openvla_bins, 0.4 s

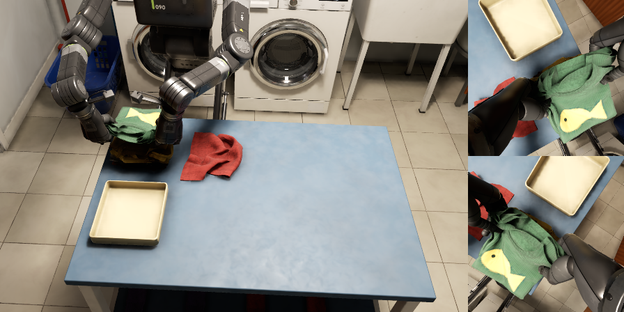R -368 -85 1342, 24 -9 97, 8 99 8, 2, tips 16 35 123, 22 52 126, 3 52 128, -12 42 118, -28 88 110. L -226 -83 1343, -25 -11 96, 11 -99 -8, 0, tips 25 -60 116, 20 -74 125, 5 -37 119, -12 -55 121, -28 -84 110. Base. Camera 1034, 2 -69 -73

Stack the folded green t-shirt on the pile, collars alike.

127 125 128 128 128 128 0 126 118 136 130 138 133 127 137 131 127 133 130 129 127 128 129 126 127 126 128 128 0 126 139 136 128 125 129 127 120 132 127 124 129 128 130 128 128 128 128
